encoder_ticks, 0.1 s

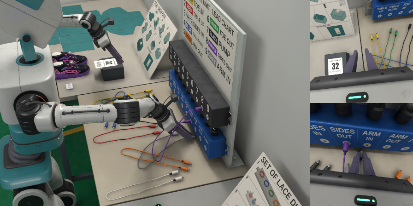R joints 95 19 -123 86 -130 53 -85, 650 -120 871, 64 -6 -77, -8 -100 0, 13. L joints 57 83 -47 126 73 -78 41, 464 361 1020, 50 -1 -87, -2 -100 0, 27. Torso joints 380. Base. Camera 144 -1413 2047, 22 78 -58, 96 -28 -2
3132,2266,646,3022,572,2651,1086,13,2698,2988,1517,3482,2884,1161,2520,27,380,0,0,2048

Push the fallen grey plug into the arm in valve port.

3173,2299,653,3130,565,2706,1126,0,2698,2989,1517,3482,2884,1162,2520,27,380,0,0,2048
